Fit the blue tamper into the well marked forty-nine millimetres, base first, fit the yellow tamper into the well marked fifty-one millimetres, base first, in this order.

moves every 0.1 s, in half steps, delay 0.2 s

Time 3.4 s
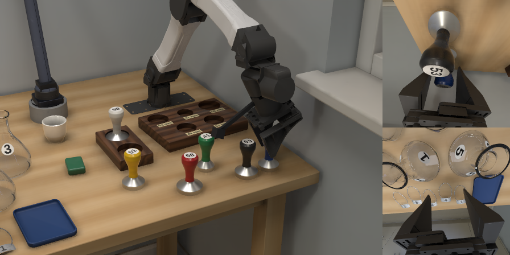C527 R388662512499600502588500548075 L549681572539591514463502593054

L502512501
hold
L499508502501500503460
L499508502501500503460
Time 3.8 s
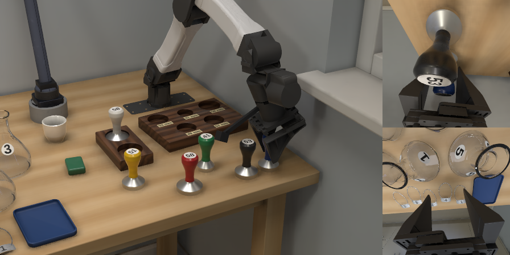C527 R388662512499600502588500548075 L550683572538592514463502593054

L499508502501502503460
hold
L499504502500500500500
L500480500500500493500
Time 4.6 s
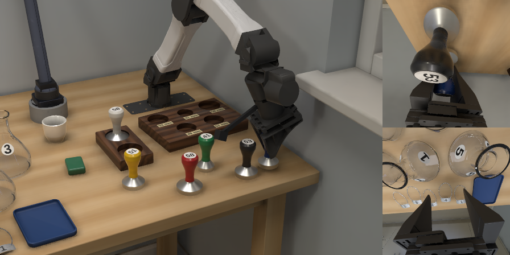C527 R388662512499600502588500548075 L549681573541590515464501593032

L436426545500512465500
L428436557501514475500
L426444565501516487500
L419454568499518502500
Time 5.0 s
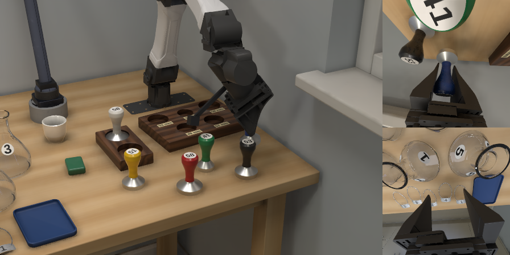C527 R388662512499600502588500548075 L536670581558580513473504596032

L416462566496518514500
L419472561495516525500
L424482557494514529500
L429496548495510532500
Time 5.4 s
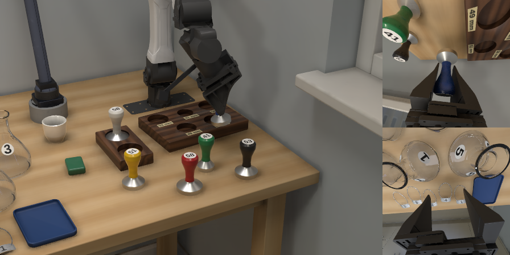C527 R388662512499600502588500548075 L517664596551586506485502599032

L435506538496510530500
L451518527496508523500
L470524515493504515500
L484524504494502506500
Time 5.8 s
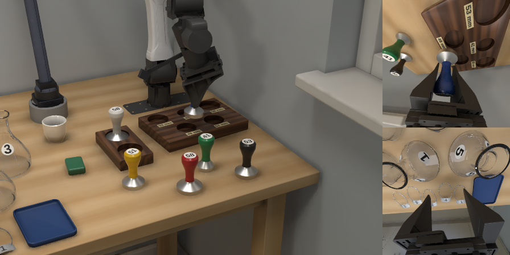C527 R388662512499600502588500548075 L504666605531595503492500600032

L493518496
L500508493
hold
L502494492
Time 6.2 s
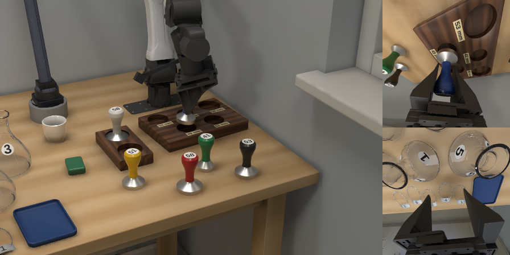C527 R388662512499600502588500548075 L501671606528596502492500600032

hold
L501494494
hold
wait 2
L503502495496500500500
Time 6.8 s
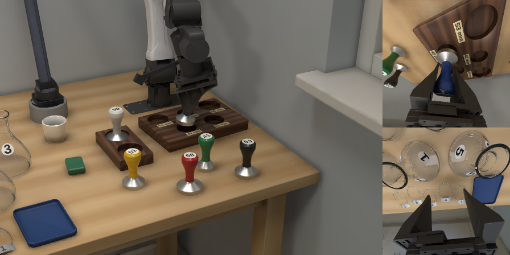C527 R388662512499600502588500548075 L501672606528596502492500600032

L505510496495500501500
L503514495
L504514493
L507508492
L509504493497500498500
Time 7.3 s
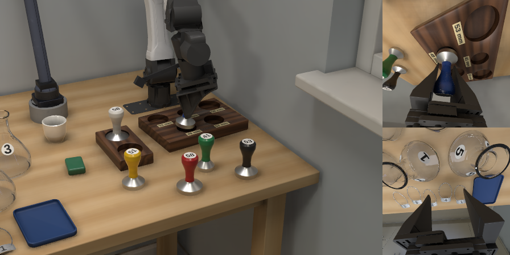C527 R388662512499600502588500548075 L501674606527596502492500600032

L510500492496500491500
L505498491495500485500
L503500490495498481500
L502502492496498479500
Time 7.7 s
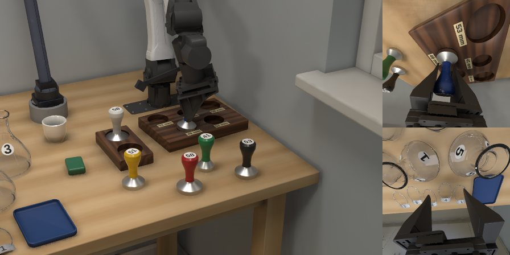C527 R388662512499600502588500548075 L502676606528596501493501600032

L501508494
L499512497498500492500
L502508497498500496500
L503502495
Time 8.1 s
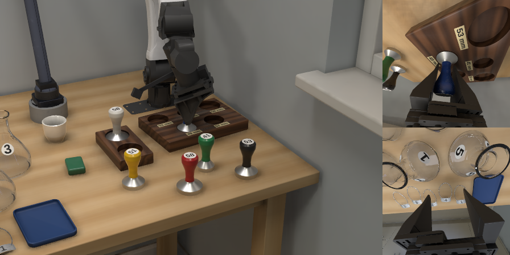C527 R388662512499600502588500548075 L501679606538593502492501600032

hold
hold
L503502495498500499522
hold
hold
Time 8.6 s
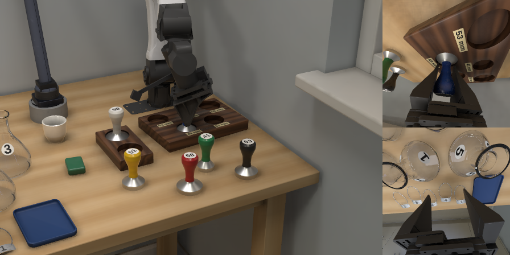C527 R388662512499600502588500548075 L501679606538592502492501600036

hold
L500490496
L496470495
L489442496
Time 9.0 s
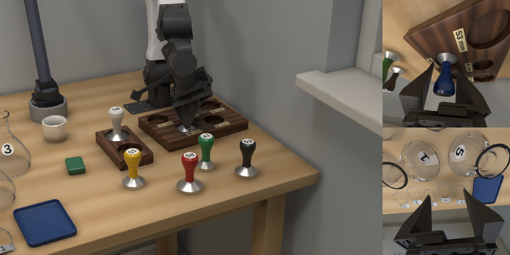C527 R388662512499600502588500548075 L501679606538592502493501600054

L481420493498502496500
L463416487499504495500
L439426477501508491500
L417444464500510488500
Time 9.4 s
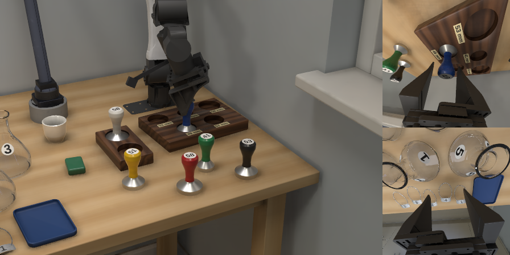C527 R388662512499600502588500548075 L497666605540592501494502600054

L406464451499510486500
L407486437499510486500
L409500422498512485500
L418512411498514485500
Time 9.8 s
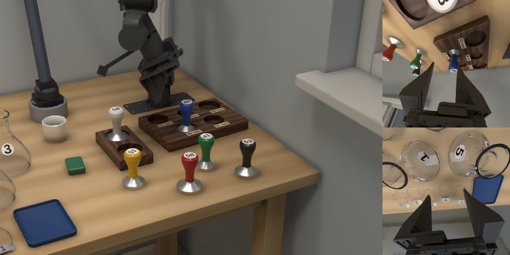C527 R388662512499600502588500548075 L480658596547588497501502600054

L427518400499514483500
L442522398499512483500
L456524399499512486500
L473526405500510488500
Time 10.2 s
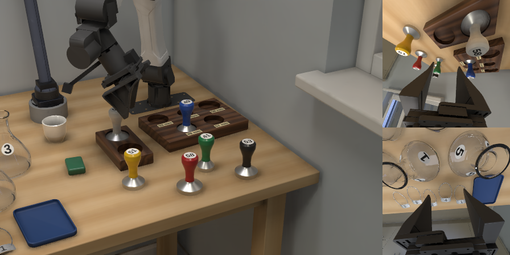C527 R388662512499600502588500548075 L465661577556583491510504599054

L486528410499508490500
L497528424500506493500
L506528439501504494500
L513524452500504496500
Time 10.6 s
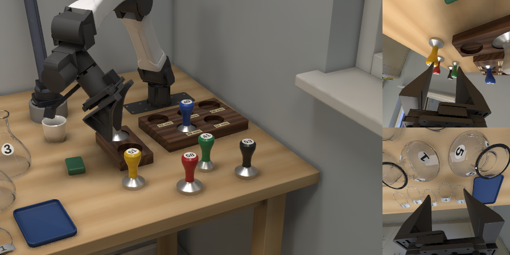C527 R388662512499600502588500548075 L461666560560579487516505599054

L512522468
L511516481
L506510490
hold
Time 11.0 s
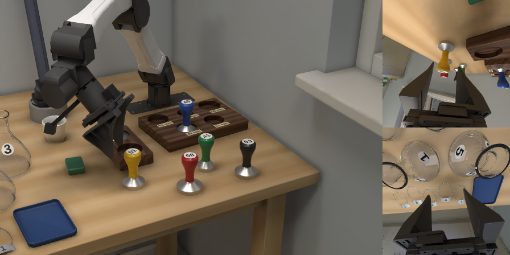C527 R388662512499600502588500548075 L463670553561578486518504598054

hold
L515516495501498498500
L527530493502498497500
L537542492504496498500
L540548491
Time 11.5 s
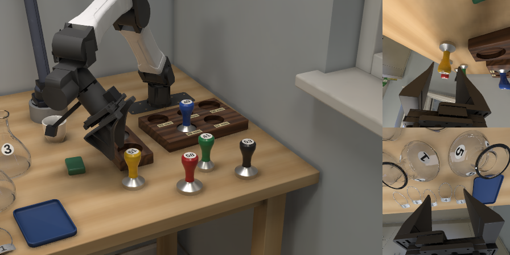C527 R388662512499600502588500548075 L465671552561578486517505598054

L537544492
L532540493
L525530494
L519522495500498500500
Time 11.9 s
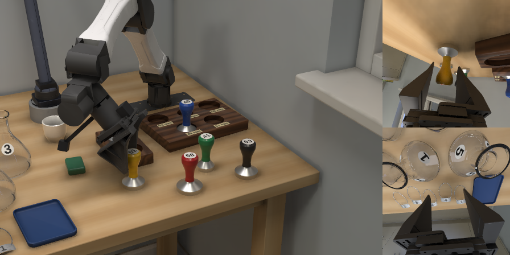C527 R388662512499600502588500548075 L472680551561578488515503599054

L513514498
hold
hold
L502506501501500498460
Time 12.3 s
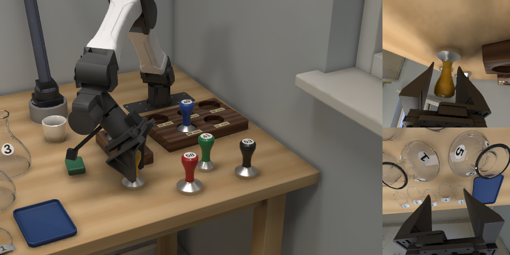C527 R388662512499600502588500548075 L475683550561578488514503599054

L502506501501500498460
L506506501501500498460
L504506500500500500490
L502502501500500500490
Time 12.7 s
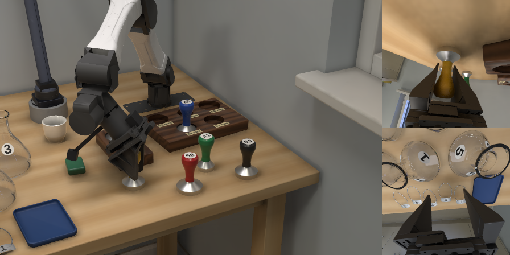C527 R388662512499600502588500548075 L475683550562578488515503599032

L503474499498502499490
L507444500494502499500
L518420513494504499500
L529406529493506500500
L544400547492508502500
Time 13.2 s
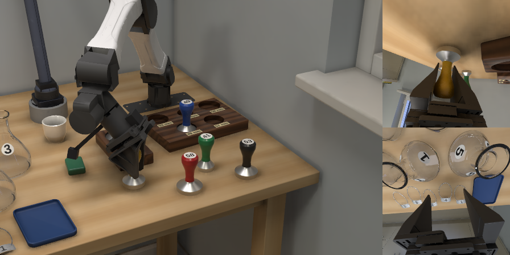C527 R388662512499600502588500548075 L476680551562578489515502599032

L556404562492510502500
L562412572496512500500
L560422578497514501500
L559430580497516501500
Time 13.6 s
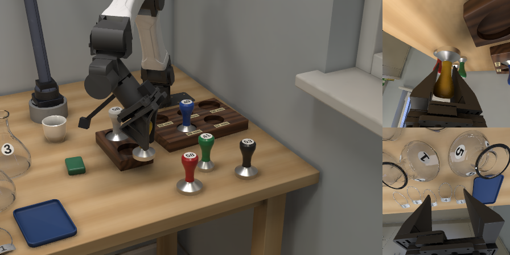C527 R388662512499600502588500548075 L484665561559579484521504598032

L563434582497516501500
L565438583496516502500
L565442586495516501500
L567452587495516501500
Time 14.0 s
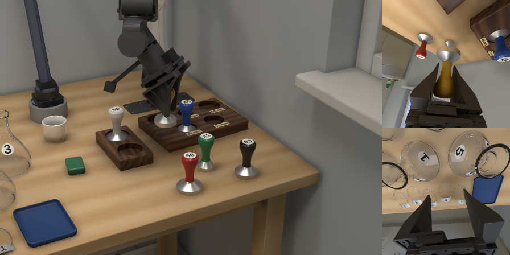C527 R388662512499600502588500548075 L495654578555581480531502595032

L567464587496516500500
L569480588496514500500
L569496588494514499500
L564518580494514499500
